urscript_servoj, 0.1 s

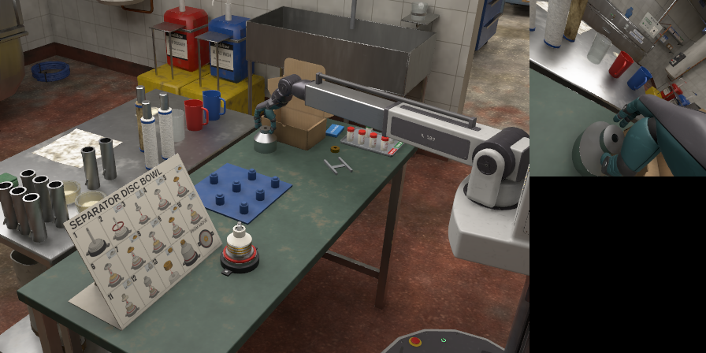R joints 22 88 306 0 -51 1, 886 -325 87, 0 0 -100, 92 -39 0, 54, tips 15 13 122, 24 83 123, 6 82 123, -9 31 78, -18 32 70. Torso joints 678. Base. Camera 96 1568 1077, 33 -80 -51, -92 -39 1
servoj([0.3860, 1.5313, 0.306, -0.0070, -0.8849, 0.0199])
rq_move(106)
set_thumb([0.015, 0.013, 0.122])
set_index([0.024, 0.083, 0.123])
set_middle([0.006, 0.082, 0.123])
set_ring([-0.009, 0.031, 0.078])
set_little([-0.018, 0.032, 0.070])
set_torso([0.678])
set_base([0.000, 0.000, 0.0000])

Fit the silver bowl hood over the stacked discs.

rq_move(155)
set_thumb([0.015, 0.022, 0.122])
set_index([0.024, 0.073, 0.123])
set_middle([0.006, 0.071, 0.123])
set_ring([-0.009, 0.031, 0.077])
set_little([-0.018, 0.032, 0.071])
